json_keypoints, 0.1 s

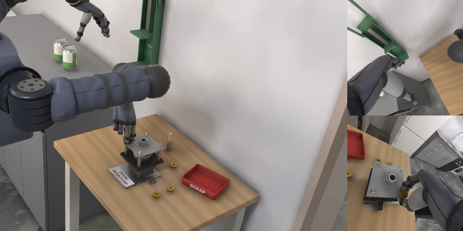R 460 -93 133, 0 0 -100, -45 -89 0, 19, tips 14 29 124, 24 62 125, 6 65 126, -10 43 56, -22 42 51. L 479 181 403, 0 0 -100, -100 0 0, 96, tips 15 12 123, 21 -106 124, 4 -106 125, -13 -107 122, -28 -104 102. Camera -303 -1082 958, 61 62 -50, 76 -64 12
{"right": {"points": [459.9, -93.2, 253.2, 468.9, -75.1, 133.3, 451.1, -110.2, 133.1], "thumb": [14.2, 29.4, 124.0], "index": [24.1, 62.3, 125.4], "middle": [6.3, 65.1, 125.7], "ring": [-10.3, 43.2, 55.7], "little": [-21.8, 41.5, 50.7]}, "left": {"points": [479.1, 181.1, 522.7, 421.0, 181.0, 402.8, 537.0, 181.1, 402.6], "thumb": [15.1, 12.0, 123.1], "index": [21.1, -105.7, 124.2], "middle": [4.0, -106.2, 125.3], "ring": [-12.5, -106.9, 121.5], "little": [-28.1, -104.4, 102.2]}}

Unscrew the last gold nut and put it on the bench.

{"right": {"points": [458.6, -93.0, 253.0, 475.4, -78.8, 133.1, 442.1, -106.7, 133.0], "thumb": [14.2, 27.0, 124.0], "index": [24.1, 65.3, 125.4], "middle": [6.3, 68.0, 125.7], "ring": [-10.1, 42.6, 55.7], "little": [-21.3, 41.1, 51.6]}, "left": {"points": [478.6, 180.9, 523.0, 420.4, 180.9, 403.0, 536.4, 181.0, 402.9]}}
